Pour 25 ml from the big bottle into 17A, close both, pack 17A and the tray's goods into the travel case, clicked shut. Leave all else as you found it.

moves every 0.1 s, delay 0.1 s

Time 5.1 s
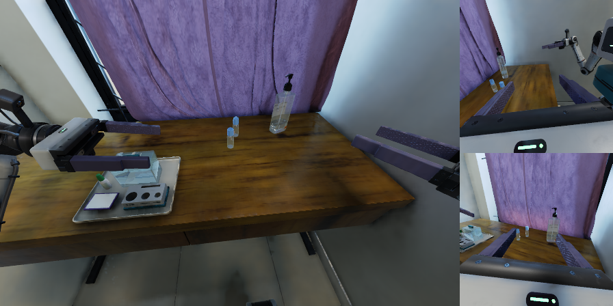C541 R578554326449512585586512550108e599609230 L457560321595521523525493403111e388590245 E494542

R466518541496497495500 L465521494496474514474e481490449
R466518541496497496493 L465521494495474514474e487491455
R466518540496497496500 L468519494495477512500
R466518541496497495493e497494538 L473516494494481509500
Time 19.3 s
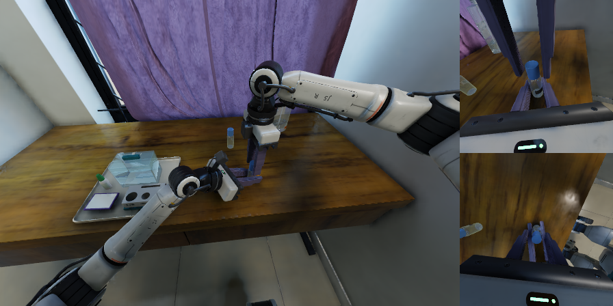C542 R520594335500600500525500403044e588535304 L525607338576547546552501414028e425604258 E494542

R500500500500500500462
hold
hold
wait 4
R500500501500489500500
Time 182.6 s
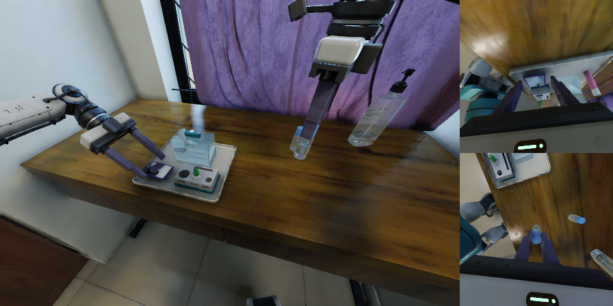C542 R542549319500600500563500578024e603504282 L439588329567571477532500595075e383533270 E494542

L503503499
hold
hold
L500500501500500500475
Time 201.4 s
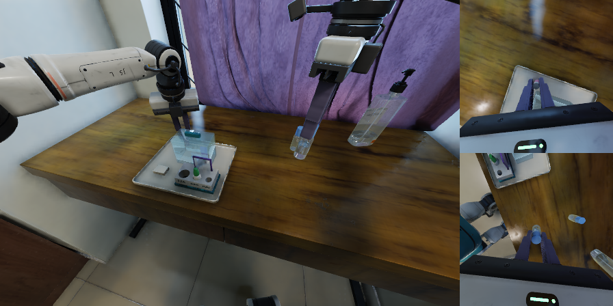C542 R542548319500600500563500578024e603504283 L456582365495597524597500523015e416518288 E494542

hold
hold
hold
hold
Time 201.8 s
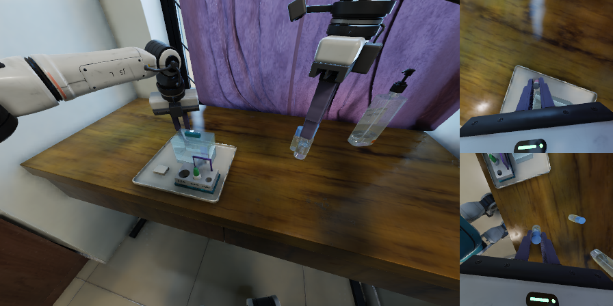C542 R542548319500600500563500578024e603504283 L456582365495597524597500523015e416518288 E494542

hold
hold
hold
hold
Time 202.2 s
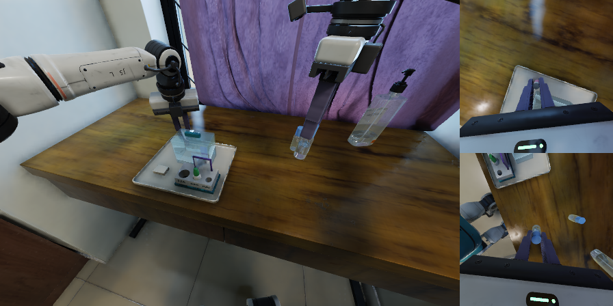C542 R542548319500600500563500578024e603504283 L456582365495597524597500523015e416518288 E494542

hold
hold
hold
hold
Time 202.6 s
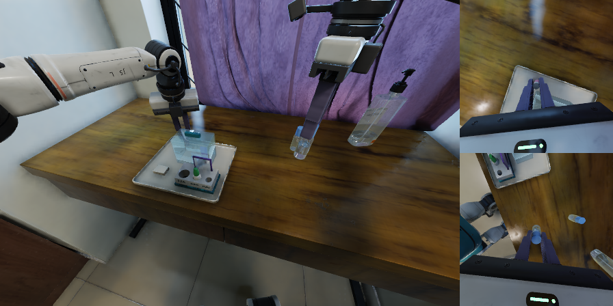C542 R542548319500600500563500578024e603504283 L456582365495597524597500523015e416518288 E494542

hold
hold
hold
hold
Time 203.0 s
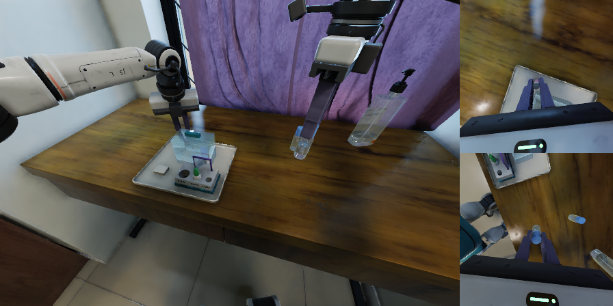C542 R542548319500600500563500578024e603504283 L456582365495597524597500523015e416518288 E494542

hold
hold
hold
hold
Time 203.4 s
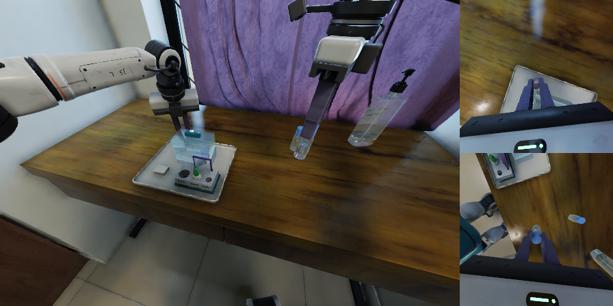C542 R542548319500600500563500578024e603504283 L456582365495597524597500523015e416518288 E494542

hold
hold
hold
hold
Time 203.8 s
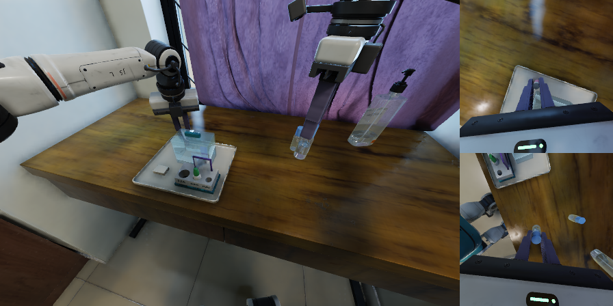C542 R542548319500600500563500578024e603504283 L456582365495597524597500523015e416518288 E494542

hold
hold
hold
hold
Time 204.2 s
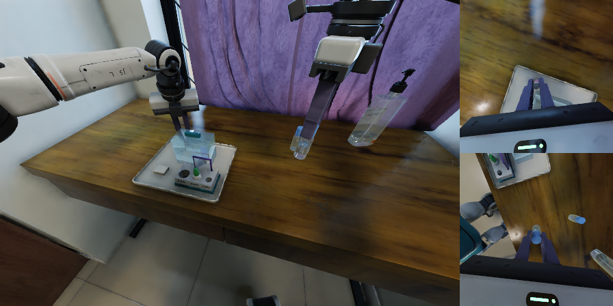C542 R542548319500600500563500578024e603504283 L456582365495597524597500523015e416518288 E494542

hold
hold
hold
hold
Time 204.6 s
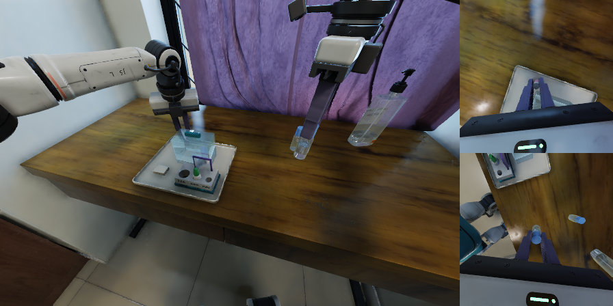C542 R542548319500600500563500578024e603504283 L456582365495597524597500523015e416518288 E494542

hold
hold
hold
hold
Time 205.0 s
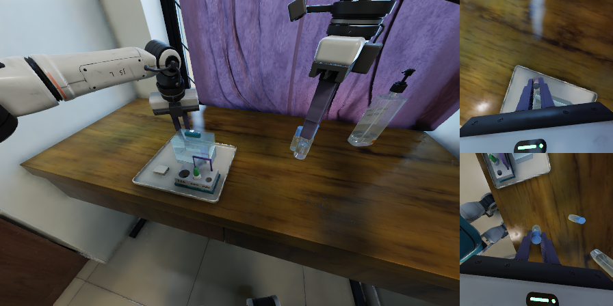C542 R542548319500600500563500578024e603504283 L456582365495597524597500523015e416518288 E494542

hold
hold
hold
hold
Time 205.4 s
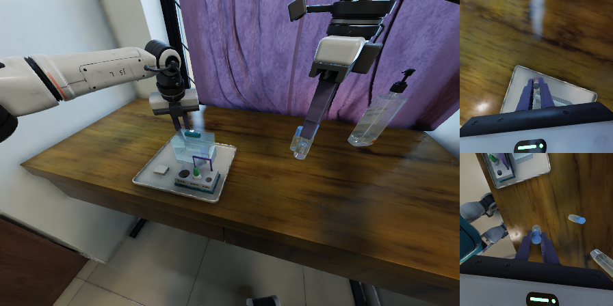C542 R542548319500600500563500578024e603504283 L456582365495597524597500523015e416518288 E494542

hold
hold
hold
hold
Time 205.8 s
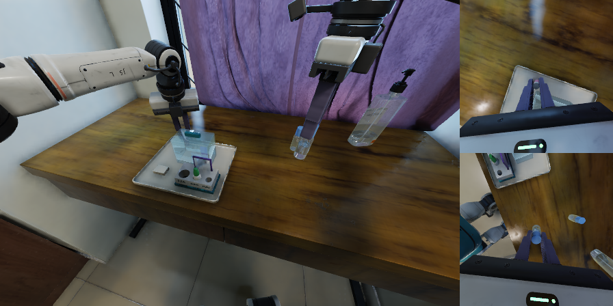C542 R542548319500600500563500578024e603504283 L456582365495597524597500523015e416518288 E494542

L500495500
L500490500
L501482500
L500474500
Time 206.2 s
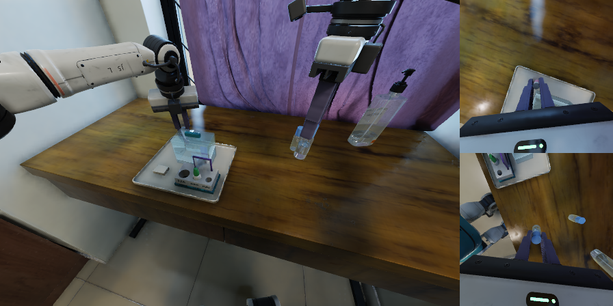C542 R542548319500600500563500578024e603504283 L456578365495597524597499523015e416516287 E494542

L500467500
L500465499
L502464496500504501500
L505466492500509501500
